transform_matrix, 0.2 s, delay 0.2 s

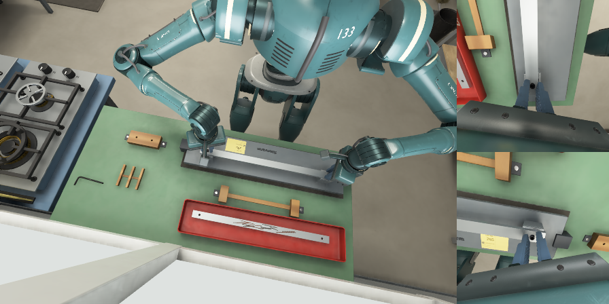R 347 -233 95, 0 -1 -100, 38 -92 1, 15. L 352 198 94, 1 0 -100, -96 28 -1, 15. Base. Camera 599 -155 770, -36 -1 -93, -17 98 6
right matrix: 0.924 0.382 0.000 0.347 0.382 -0.924 -0.006 -0.233 -0.002 0.005 -1.000 0.095; gripper: 0.015
left matrix: -0.276 -0.961 0.009 0.352 -0.961 0.276 -0.002 0.198 -0.001 -0.010 -1.000 0.094; gripper: 0.015
base: 0.000 0.000 0.000

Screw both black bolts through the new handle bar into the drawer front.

right matrix: 0.211 0.977 -0.001 0.347 0.977 -0.211 -0.002 -0.233 -0.002 0.000 -1.000 0.094
left matrix: 0.637 -0.771 0.009 0.352 -0.771 -0.637 -0.005 0.198 0.010 -0.003 -1.000 0.095
